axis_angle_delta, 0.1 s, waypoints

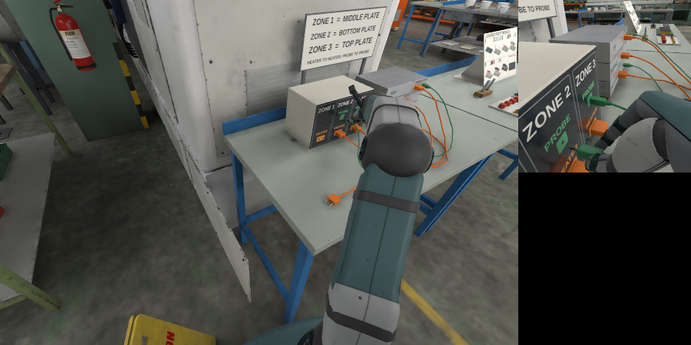R 700 -403 120, 63 19 -75, 21 -98 -7, 1, tips 16 36 125, 15 59 127, 7 45 64. Base. Head -15 42. Camera 21 151 575, 72 -19 -67, -26 -97 0

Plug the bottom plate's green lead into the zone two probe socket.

position: 1.3 -0.1 -0.1; rotation: 0.91 0.32 -0.26 0.4; gripper: 0.0; thumb: 0.0 0.8 -0.2; index: 0.1 -0.9 -0.2; middle: 0.0 0.0 -0.1
base: 0.0 0.0 0.0
head: 0.1 -0.2
